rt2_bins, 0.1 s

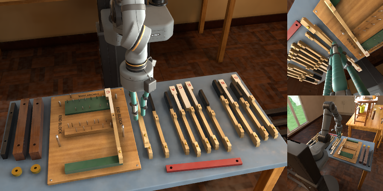R 524 -37 116, 1 0 -100, 0 -100 0, 20. Base. Camera 1219 -150 840, -72 14 -67, 19 98 0

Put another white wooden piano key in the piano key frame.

0 128 109 128 128 127 128 231 128 128 128
